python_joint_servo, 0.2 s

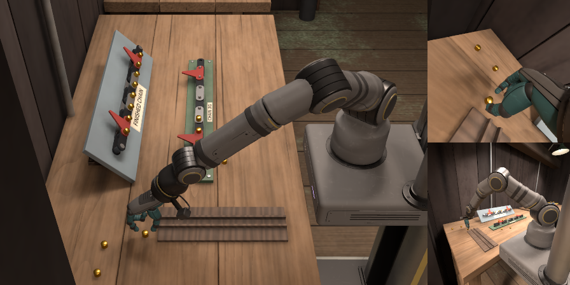R joints -51 50 -34 90 22 15 15, 575 213 29, 0 0 -100, 100 1 0, 15, tips 13 20 104, 13 58 105, 5 37 62. Torso joints 580. Base. Camera 416 975 984, 0 -74 -67, -100 0 0
arm.servo_j([-0.893, 0.866, -0.597, 1.563, 0.381, 0.253, 0.256])
arm.gripper.move(0.015)
arm.move_thumb(0.013, 0.020, 0.104)
arm.move_index(0.013, 0.058, 0.105)
arm.move_middle(0.005, 0.037, 0.062)
torso.move(0.580)
base.move(0.000, 0.000, 0.000)

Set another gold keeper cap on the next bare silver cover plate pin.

arm.servo_j([-0.867, 0.894, -0.567, 1.552, 0.391, 0.231, 0.250])
arm.gripper.move(0.010)
arm.move_thumb(0.013, 0.024, 0.103)
arm.move_index(0.013, 0.053, 0.104)
arm.move_middle(0.005, 0.036, 0.062)
